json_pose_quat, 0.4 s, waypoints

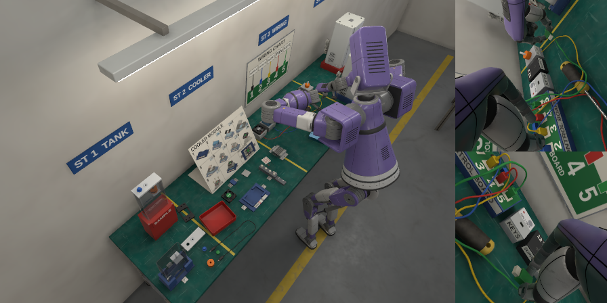R 483 -248 105, 16 -33 -93, 91 42 0, 4, tips 15 33 124, 16 59 126, 7 45 63, -10 43 57. L 452 -19 167, 41 23 -88, -50 87 0, 9, tips 16 -29 125, 15 -64 126, 7 -44 74, -10 -41 66. Base. Camera -485 1110 1454, 53 -34 -78, -55 -83 -1
{"right": {"position": [0.483, -0.248, 0.105], "rotation": [0.159, 0.527, 0.829, -0.100], "gripper": 0.004, "thumb": [0.015, 0.033, 0.124], "index": [0.016, 0.059, 0.126], "middle": [0.007, 0.045, 0.063], "ring": [-0.010, 0.043, 0.057]}, "left": {"position": [0.452, -0.019, 0.167], "rotation": [0.235, -0.251, 0.937, 0.062], "gripper": 0.009, "thumb": [0.016, -0.029, 0.125], "index": [0.015, -0.064, 0.126], "middle": [0.007, -0.044, 0.074], "ring": [-0.010, -0.041, 0.066]}, "base": [0.000, 0.000, 0.000]}

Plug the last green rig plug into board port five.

{"right": {"position": [0.426, -0.223, 0.077], "rotation": [0.155, 0.582, 0.790, -0.115], "gripper": 0.000, "thumb": [0.017, 0.043, 0.122], "index": [0.017, 0.049, 0.123], "middle": [0.007, 0.044, 0.064]}, "left": {"position": [0.452, -0.019, 0.166], "thumb": [0.015, -0.029, 0.124], "ring": [-0.011, -0.040, 0.067]}}
